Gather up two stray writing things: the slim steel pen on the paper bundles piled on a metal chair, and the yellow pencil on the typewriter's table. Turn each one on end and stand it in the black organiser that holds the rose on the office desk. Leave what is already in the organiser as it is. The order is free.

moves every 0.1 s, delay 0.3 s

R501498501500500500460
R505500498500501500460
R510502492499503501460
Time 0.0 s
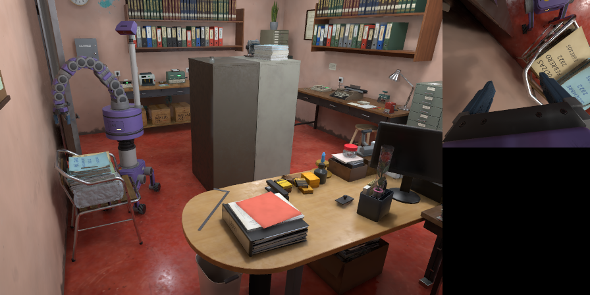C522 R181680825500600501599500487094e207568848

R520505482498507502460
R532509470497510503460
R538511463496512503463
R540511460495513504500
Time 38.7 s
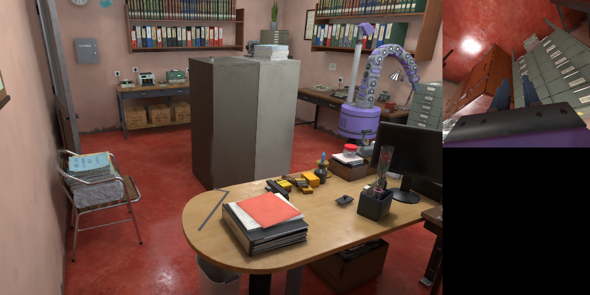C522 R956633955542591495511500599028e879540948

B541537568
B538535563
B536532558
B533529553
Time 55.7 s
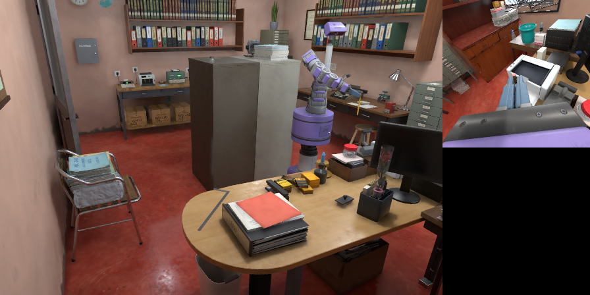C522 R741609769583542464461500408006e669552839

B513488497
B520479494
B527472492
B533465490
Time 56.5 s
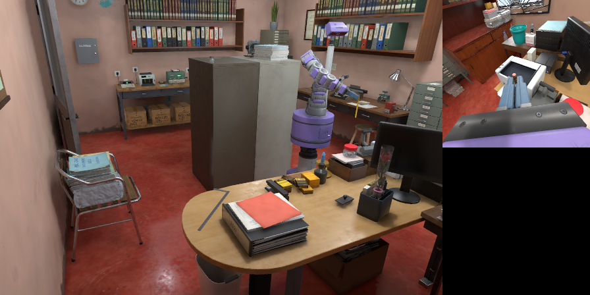C522 R731609749582543461457500410006e660552824

B547452485
B546453485
B543456486
B540459487
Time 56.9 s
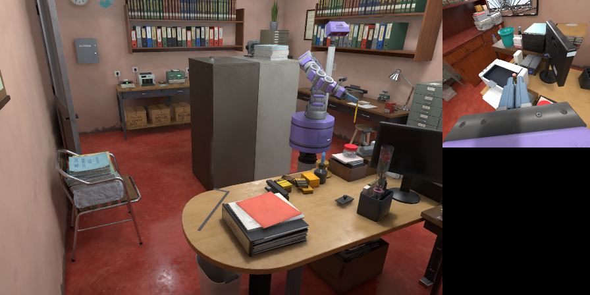C522 R717609720580542457453500412006e650552799

B535464489
B529470491
B523477493
B516485495
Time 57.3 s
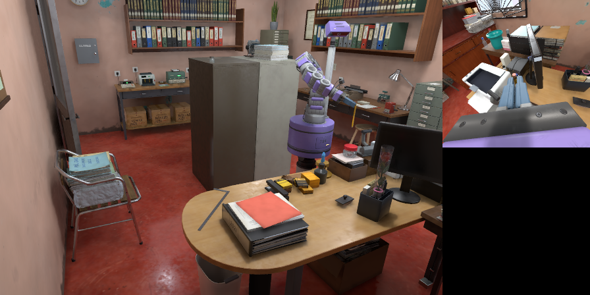C522 R701609691578542454449500414006e637552771

B508492497
hold
hold
hold
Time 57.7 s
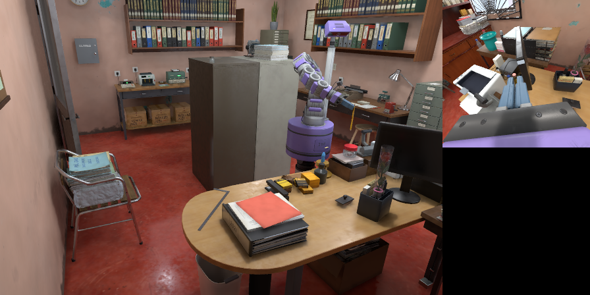C522 R695609681577542453448500415006e634552763

hold
hold
hold
hold
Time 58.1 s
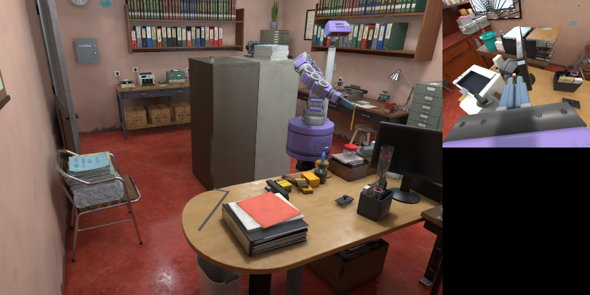C522 R696609682577542453448500415006e634552762

hold
hold
R501499500
R501501495500501500500
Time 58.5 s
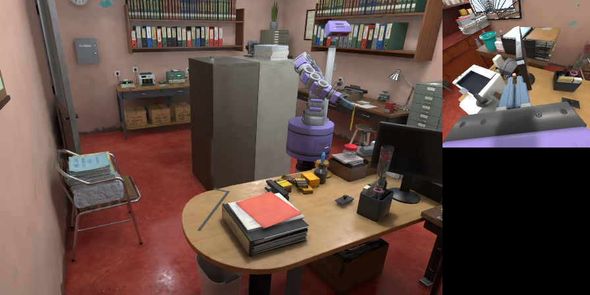C522 R695609682577542453448500415006e633552762

R502504486499503500500
R503509471499506501500
R503514459499508501500
R504517453498509501500
R504518452498510501500
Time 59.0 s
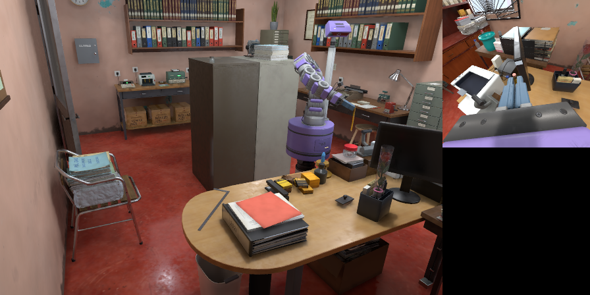C522 R696610678577542451446500416006e633553759

R506517453498510501500
R506517452498511501500
R507516454498511501500
R509518455498511501500
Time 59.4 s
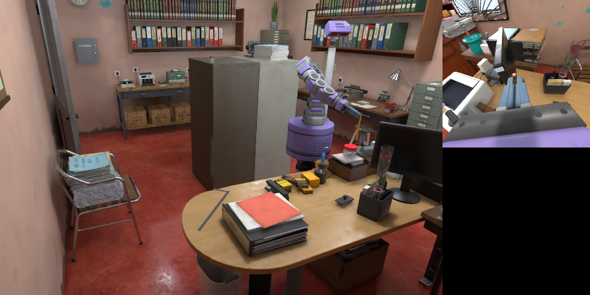C522 R698618659570543443438498422006e635560744

R510518454497511501500
R513518456497510501500
R514518456498511501500
R516518458498511501500
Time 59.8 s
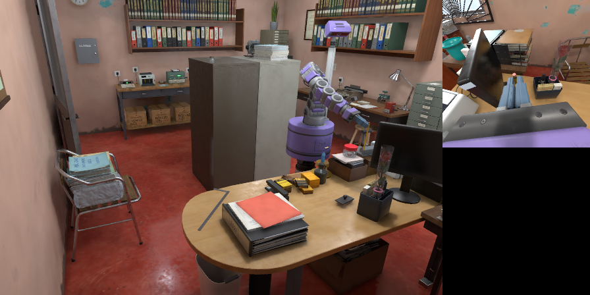C522 R702627635560542432427495432006e644572725

R518517459497511501500
R518519460498510501500
R517519462498509501500e548524475
R515518464498508501500e549524475
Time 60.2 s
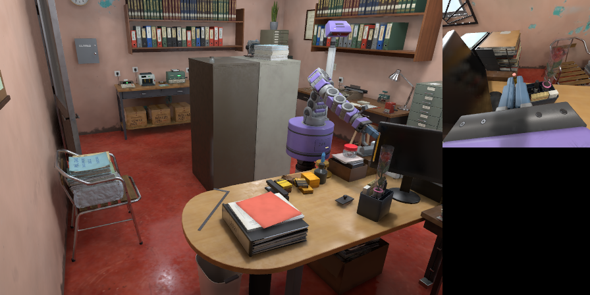C522 R708633618551541425419493441006e655579715

R513518468498506501500e544525478
R511520472498504501500e538527480
R509519477
R508516481
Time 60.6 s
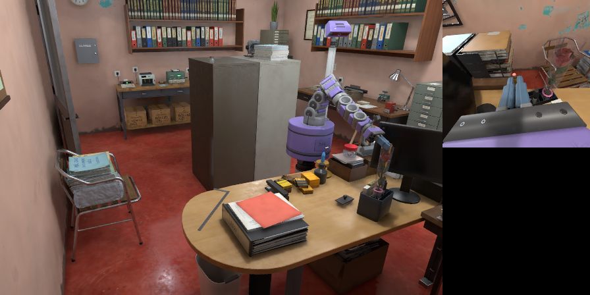C522 R716643601542541419413491451006e675589704

R505511488
R503507493
hold
R500500500
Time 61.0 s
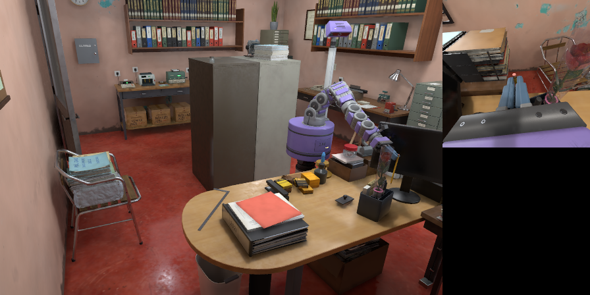C522 R721653589539541417412490453006e689600695

hold
hold
hold
hold
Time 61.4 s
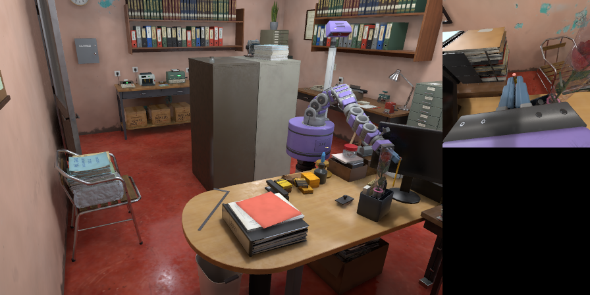C522 R721654588539540417412490454006e690601694

R499499501
R498499501
hold
hold
hold
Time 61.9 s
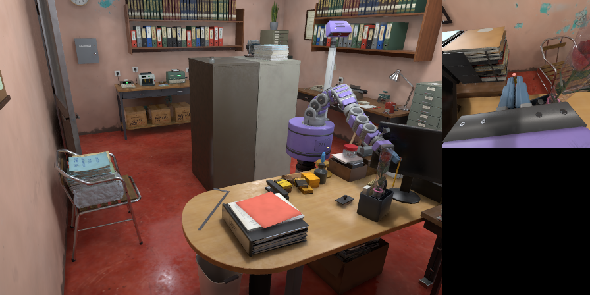C522 R721654588539540417412490454006e690602694

R499500501
R498503501
R497510500
R497515500
R498518500499500500500
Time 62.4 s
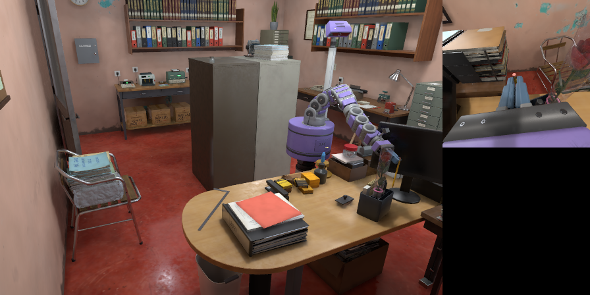C522 R720655588539540417412490454006e690603694

R499517499
R498517499
R499518500
R499518501
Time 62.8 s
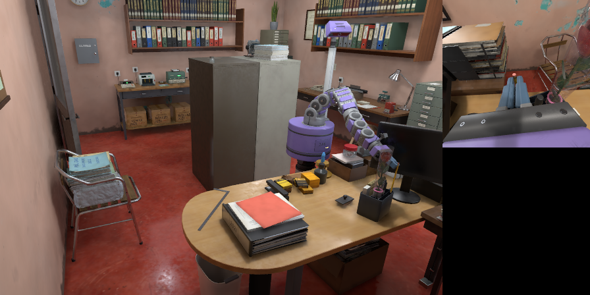C522 R720662587539540417412490454006e691608693

R498519500
R497518499e504518493
R498517499e502516494
R498519500e504520496
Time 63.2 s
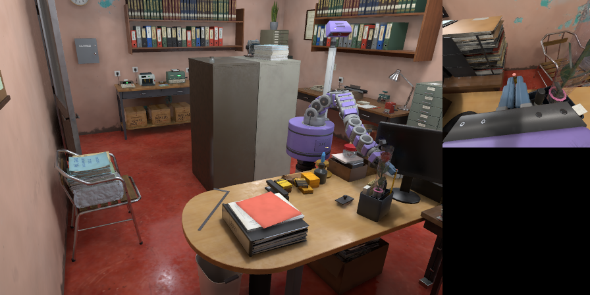C522 R719671587539540417412490454006e694617693

R498519500e506524498
R499515500
R499514500
R500510500
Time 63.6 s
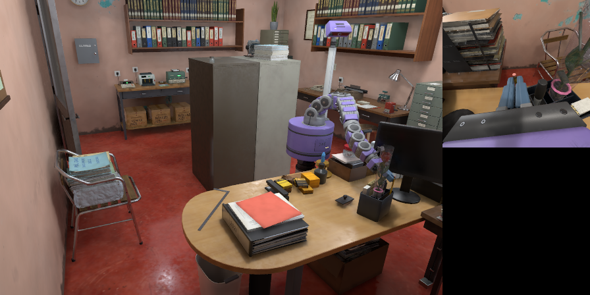C522 R718680586539540417412490454006e696625691

R499505501
hold
R499499501
hold
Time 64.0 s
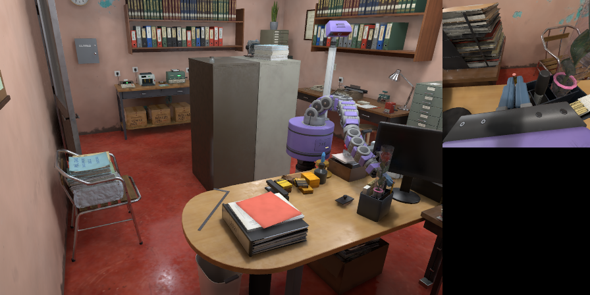C522 R718686585539540417412490454006e697632691

hold
hold
hold
R499497500
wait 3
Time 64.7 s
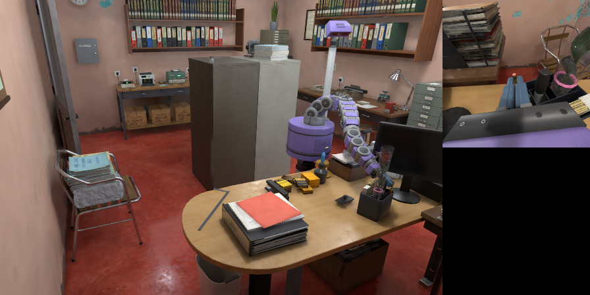C522 R718686585539540417412490454006e698633691

R501498501500500500510
R500498501500500500508
hold
hold
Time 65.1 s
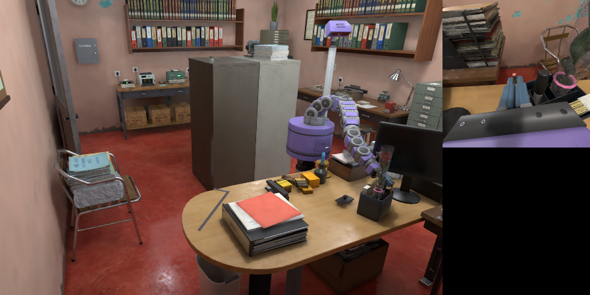C522 R717686585539540417412490454007e697633691

R499497503
R498494506
R494488512e490482505
R490482519e484473511
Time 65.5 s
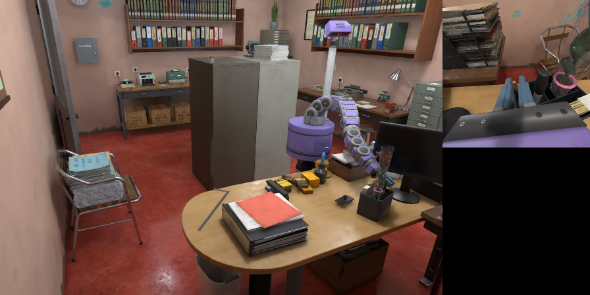C522 R717686585539540417412490454014e697633691

R490479523e481471515
R490480522e478473513
R491484521e472473509
R491482520e466471508
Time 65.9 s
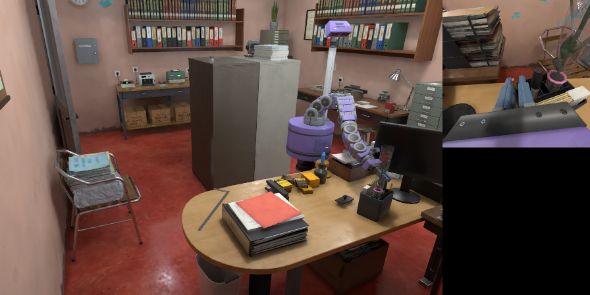C522 R714681591538540417412490454014e694626694

R490481523e460471509
R486479526e455473512
R482477530501501499540e452474516
R478476534501501499540e449476521
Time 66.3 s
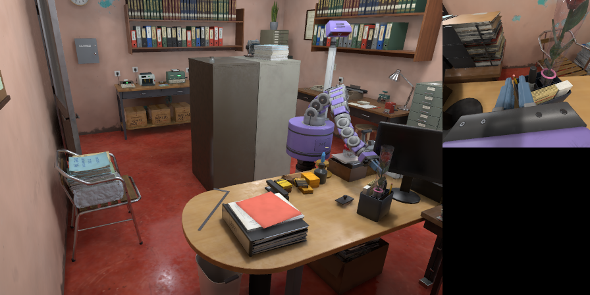C522 R711674600539539416412489454014e682614700

R476476537501501499540e449477524
R474481536502501498540e453482524
R479484531502501498540e465482516
R490485521501499499540e480481508
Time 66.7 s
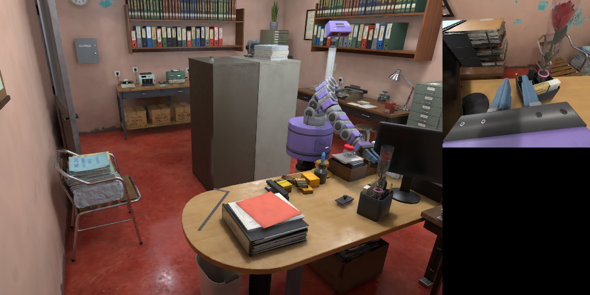C522 R707662612539539417413487453030e664603708

R497491515501498500540
R500495507500499500532
hold
hold
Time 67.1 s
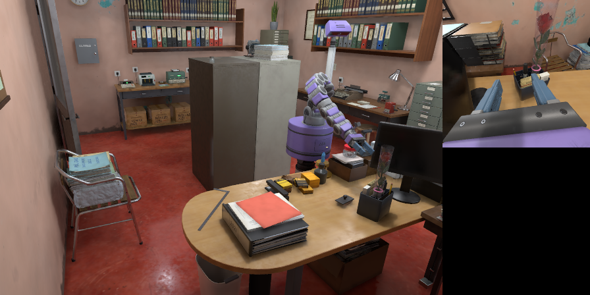C522 R700657622538540417412490454066e650595715

hold
hold
hold
R501499502
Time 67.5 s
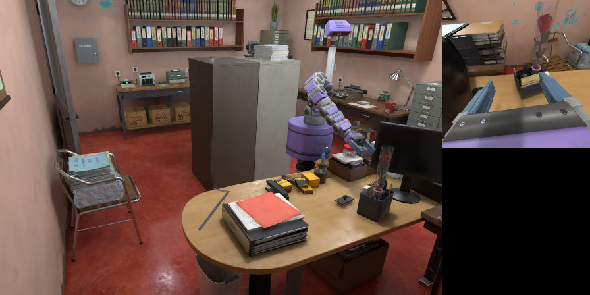C522 R699656623539540417412490454094e649594716

hold
R501498502
hold
hold
hold
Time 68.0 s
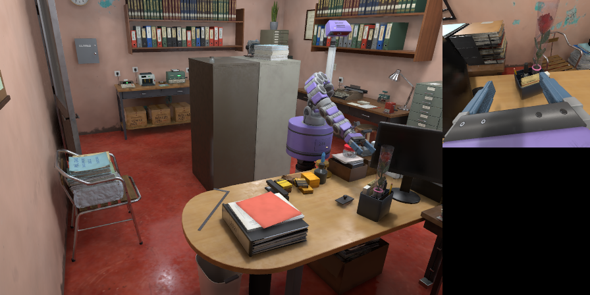C522 R700656623539540417412490454094e649594716

hold
hold
hold
hold
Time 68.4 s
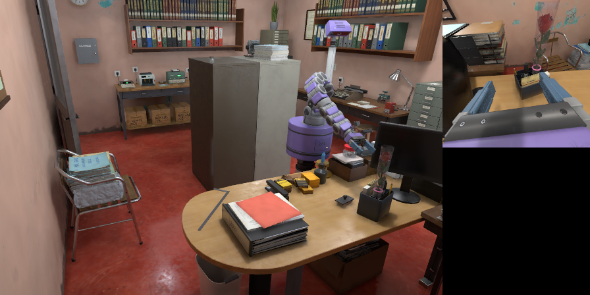C522 R700656624539540417412490454094e649593716

hold
hold
hold
hold
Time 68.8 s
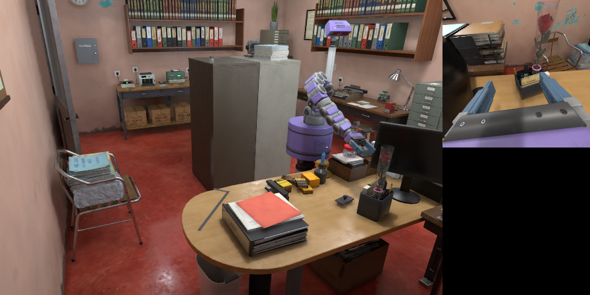C522 R700656624539540417412490454094e649594716

done
